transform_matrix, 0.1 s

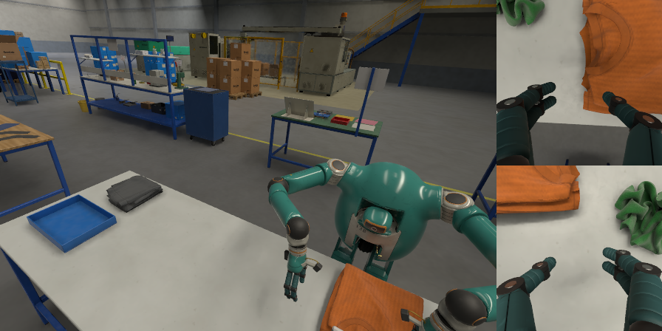R 571 -167 165, 9 18 -98, 100 -1 9, 70, tips 0 -44 146, 12 43 147, -12 43 147. L 577 174 161, 9 -18 -98, -100 -1 -9, 69, tips 0 44 145, 12 -43 146, -12 -43 146. Base. Camera 1141 -29 909, -75 -49 -45, -56 83 5
right matrix: -0.011 0.996 0.091 0.571 0.984 -0.005 0.180 -0.167 0.180 0.091 -0.979 0.165; gripper: 0.070; thumb: 0.000 -0.044 0.146; index: 0.012 0.043 0.147; middle: -0.012 0.043 0.147
left matrix: -0.010 -0.996 0.093 0.577 -0.983 -0.007 -0.181 0.174 0.181 -0.093 -0.979 0.161; gripper: 0.069; thumb: 0.000 0.044 0.145; index: 0.012 -0.043 0.146; middle: -0.012 -0.043 0.146
base: 0.000 0.000 0.000

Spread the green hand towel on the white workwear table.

right matrix: -0.011 0.996 0.090 0.571 0.983 -0.005 0.182 -0.168 0.181 0.091 -0.979 0.164
left matrix: -0.010 -0.996 0.092 0.577 -0.984 -0.007 -0.180 0.173 0.180 -0.093 -0.979 0.161; gripper: 0.070
base: 0.004 -0.030 -0.030
